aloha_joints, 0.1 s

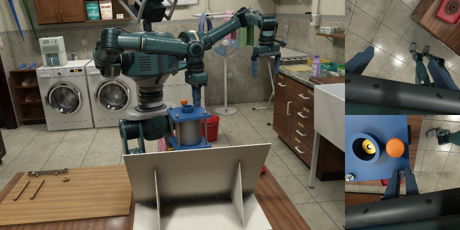R joints 109 7 -104 87 -70 79 -11, 434 36 1107, 0 1 -100, -100 6 0, 12. L joints -18 116 20 105 114 -84 23, 395 406 1168, 0 0 -100, 0 -100 0, 110. Torso joints 490. Base. Camera 1474 -508 1463, -87 37 -33, 41 91 -6
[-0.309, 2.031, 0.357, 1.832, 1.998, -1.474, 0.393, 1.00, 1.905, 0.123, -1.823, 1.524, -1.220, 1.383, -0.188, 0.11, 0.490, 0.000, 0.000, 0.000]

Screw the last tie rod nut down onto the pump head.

[-0.308, 2.030, 0.356, 1.832, 1.998, -1.474, 0.393, 1.00, 1.937, 0.109, -1.864, 1.522, -1.179, 1.355, 0.282, 0.00, 0.490, 0.000, 0.000, 0.000]
